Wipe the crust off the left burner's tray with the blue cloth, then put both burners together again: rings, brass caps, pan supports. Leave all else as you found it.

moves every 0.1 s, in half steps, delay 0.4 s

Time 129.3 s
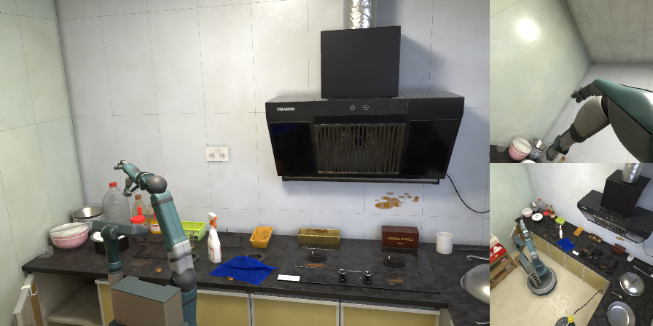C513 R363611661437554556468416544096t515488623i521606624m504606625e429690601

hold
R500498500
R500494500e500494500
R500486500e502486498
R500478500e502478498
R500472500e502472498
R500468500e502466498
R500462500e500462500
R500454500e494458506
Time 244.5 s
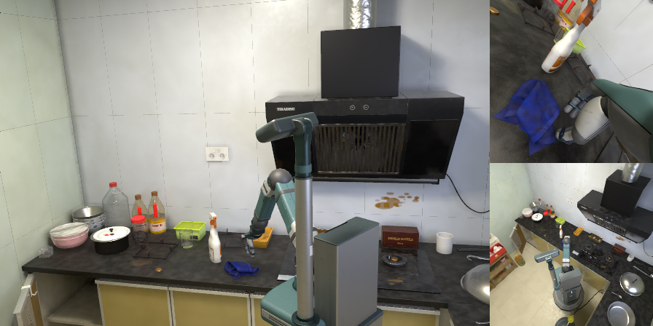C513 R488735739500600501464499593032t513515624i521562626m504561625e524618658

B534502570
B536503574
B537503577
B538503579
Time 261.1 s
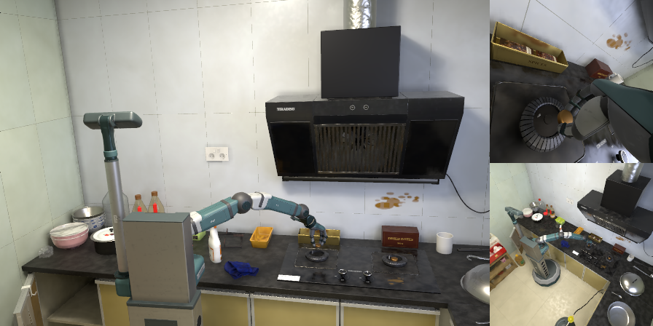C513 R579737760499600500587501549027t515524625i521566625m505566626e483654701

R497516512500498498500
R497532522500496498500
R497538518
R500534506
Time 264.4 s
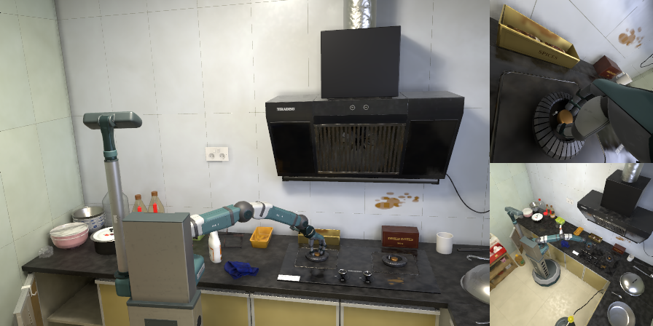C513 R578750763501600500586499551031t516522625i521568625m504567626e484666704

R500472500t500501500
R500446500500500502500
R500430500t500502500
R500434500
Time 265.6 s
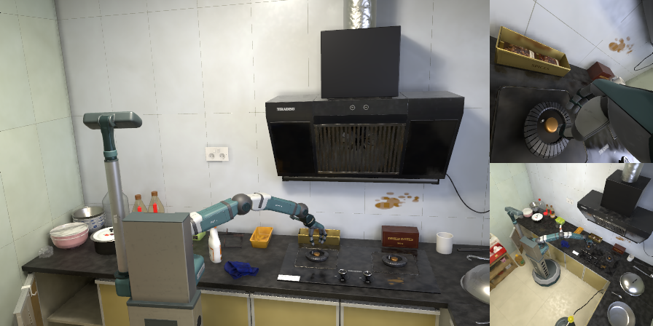C513 R578735763500600500586500551035t515522625i521571625m504572625e483657703

R398490539520548537500
R390490542518552541500
R388490544514554541500
R385492546510556539500
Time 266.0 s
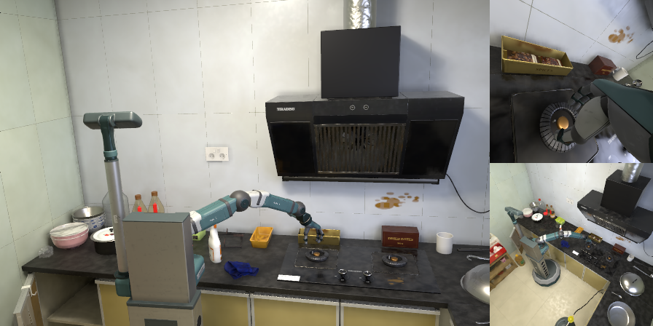C513 R570735767489599507592507539060t515510625i521585626m504584626e481653704

R383492546506556538500
R383494546502554536500
R381496546500554532500
R381500546496554530500
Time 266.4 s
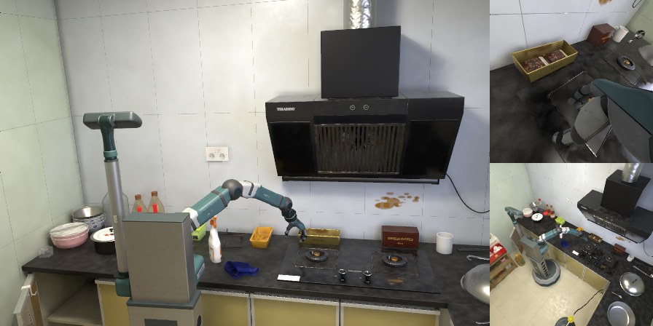C513 R546732777468591528595532504063t515508625i521586625m504586625e473640707

R381502548493554528500
R381506548489554525500
R381508548487554523500
R379512548483552519500
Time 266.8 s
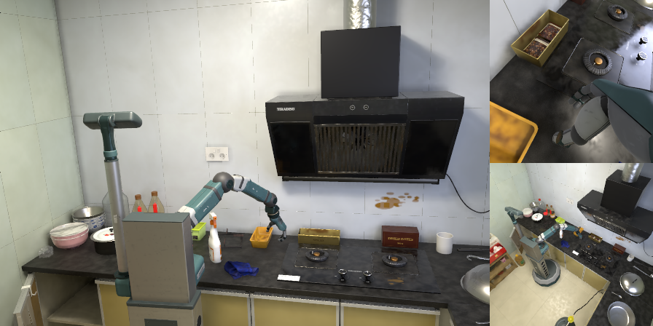C513 R521731787462581545578554469063t515508625i521586625m504586625e463633712

R381514550481550515500
R381516550479550511500
R383518548478550507500
R387520546476546503500
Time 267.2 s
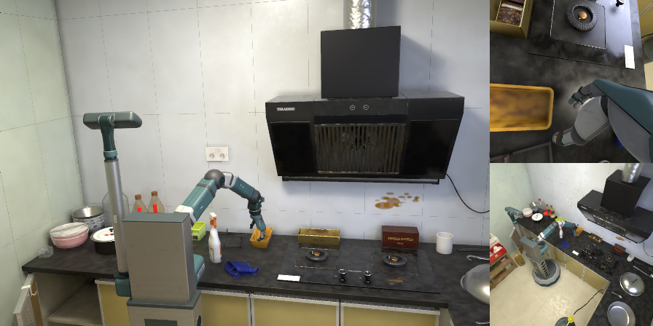C513 R495732797467578553549562438063t515508625i521586625m504586625e453631719

R396518545478542499500
R416514536482536497500
R439510525486526495500
R469506512492514498500
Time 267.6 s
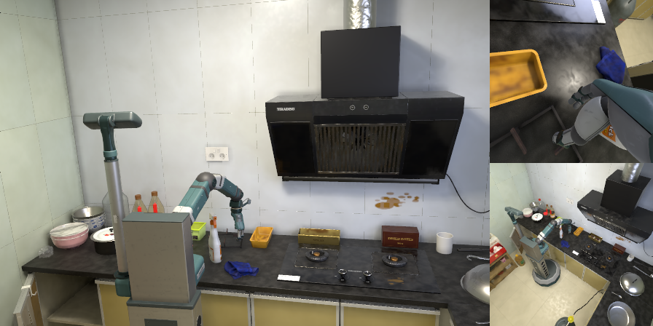C513 R470736807481585549517552417063t515508625i521586625m504586625e442636729

R492502506
hold
hold
hold
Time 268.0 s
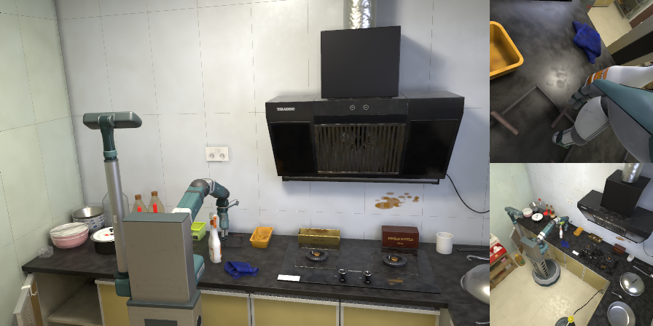C513 R454739814494591541498541409063t515508625i521586625m504586625e433647738

hold
R500520494
R499542490
R500552500
R501550512
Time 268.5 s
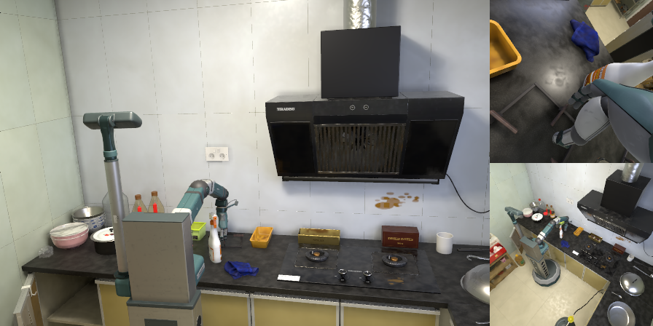C513 R453739814495591541497541409063t515508625i521586625m504586625e432648738

R499544512
R500532506
R500516500
hold
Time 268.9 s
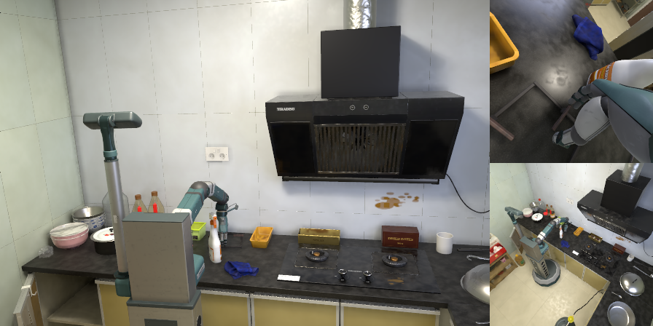C513 R453746813495591541497541409063t515508625i521586625m504586625e432651739

hold
hold
Rt500505500i500495500m500495500
hold
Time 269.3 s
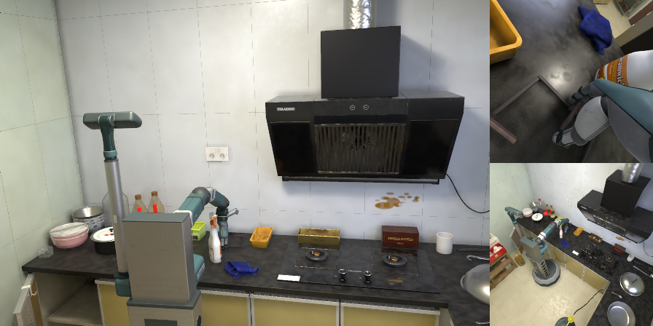C513 R453753815495591541497541409063t515508625i521586625m504586625e432658741

Ri500495500m500495500
Rt500500499i500499500m500499500
Rt500509499i500494499m500497499
Rt501519498i500488499m500494499
Rt502526496i500483498m500491498
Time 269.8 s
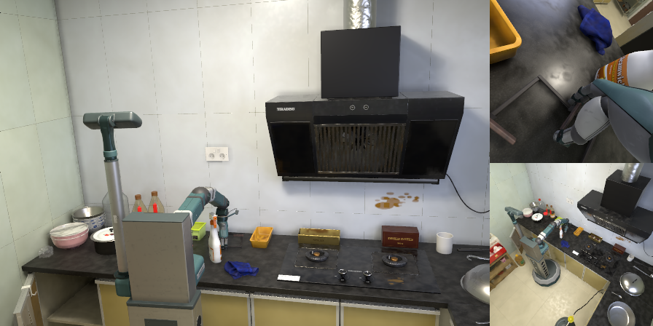C513 R453753815495591541497541409057t515510624i521583625m504582626e432657741

hold
R500500500500498500500t501525495i499482497m500489498
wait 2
Rt501524496
hold
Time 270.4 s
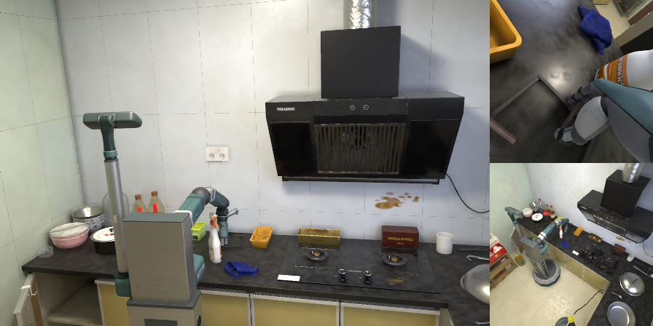C513 R453753815494591540497540408053t516514624i521581625m504581625e432658741

hold
hold
R506498502
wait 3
R502470500
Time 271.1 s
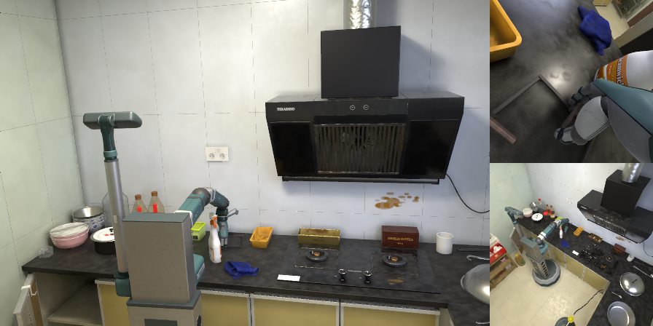C513 R453753815494592539498539408052t516513624i521581625m504581625e432659741

R502440498504500498500
R500408498
R496390494504500498500
R492384496t499524496i500482498
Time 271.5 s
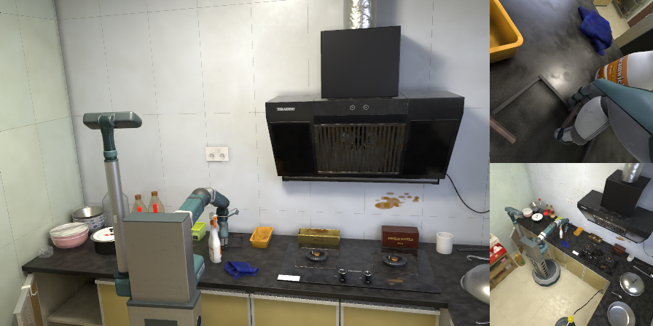C513 R453753815494592539498539408052t516513624i521581625m504581625e433659741

R490384493504498500500
R488386491502496500500
R488386491
R486384491502496500500
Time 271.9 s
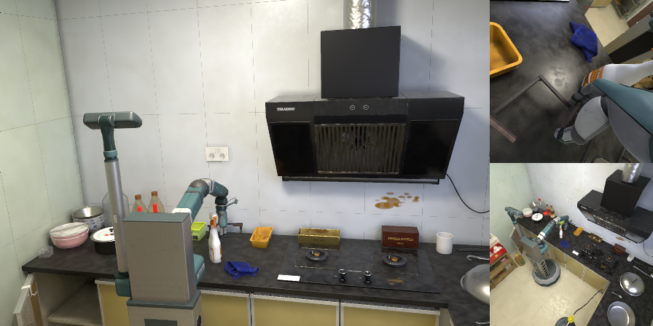C513 R453733814494591541498541409052t516514624i521581625m504581625e432647738

R486384491
R486386491502496500500
R487386489
R487386489502496500500
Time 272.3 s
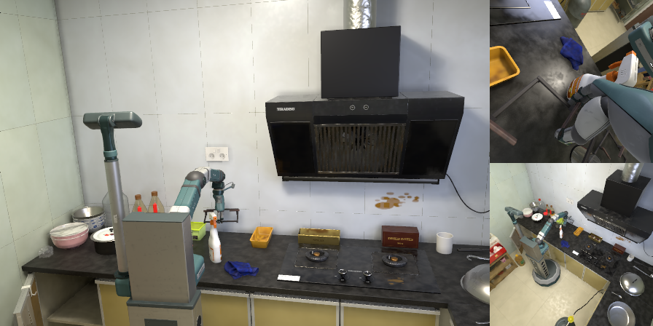C513 R450709813493591541500541409052t514514624i521581625m504581625e429635733

R483390487502496500500
R471394482502492500500
R455404476502488500500
R436422467502484500500
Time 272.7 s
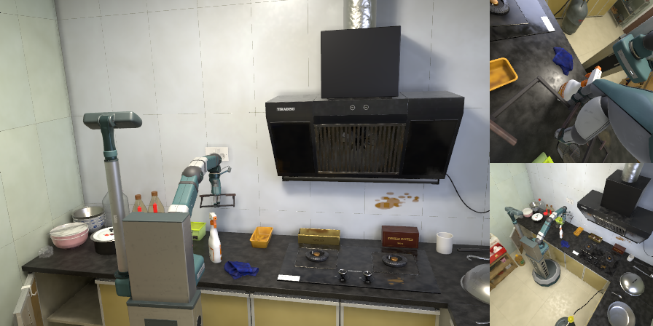C513 R446685811492591540502541409052t514514624i521581625m504581625e427627729

R420446458502480500500
R408472453502476502500
R404490451502474502500
R406498449502474502500
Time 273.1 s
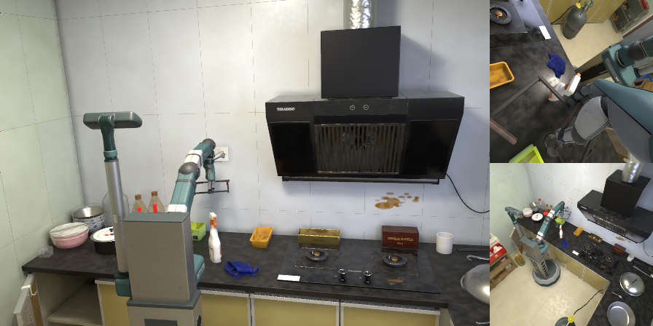C513 R438664806489591540508541409052t514514624i521581625m504581625e423622725

R406498449502472502500
R406496449502472502500t502524496
R406496451500472502500
R408498451500470502500
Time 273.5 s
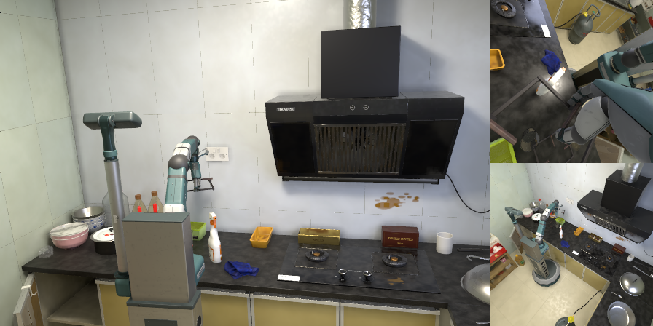C513 R417660796481591537523541412052t514514624i521581625m504581625e414610714

R408498453502470502500
R412496455502470502500
R418496458500470502500
R432496464500474502500
